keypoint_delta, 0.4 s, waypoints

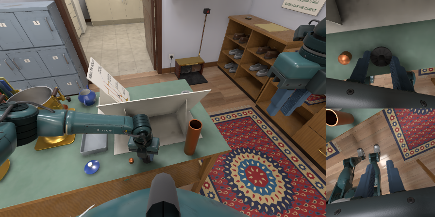R 259 231 231, 0 100 0, 100 0 1, 22. L -71 584 301, 1 100 0, 99 0 -14, 36. Base. Head 0 45. Camera 611, 0 70 71, 100 0 0

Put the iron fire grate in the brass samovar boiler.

R500500500 L500500500465500505536500495 B500500500 E501500
